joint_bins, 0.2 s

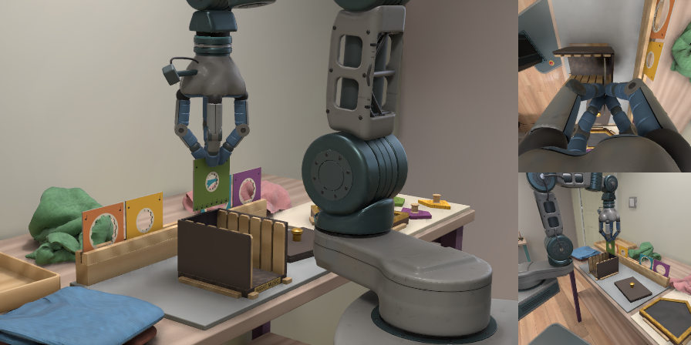R joints 44 -16 -11 112 0 78 41, 421 -246 988, 1 0 -100, 35 -94 1, 5, tips 0 -11 158, 13 0 157, 0 12 157, -12 0 157. Torso joints 494. Base. Camera 62 1061 1248, 21 -96 -21, -98 -21 2

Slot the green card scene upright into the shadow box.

128 128 126 130 128 128 128 0 128 128 128 128 128 128 128 128 128 128 128 128 128 128 128 128
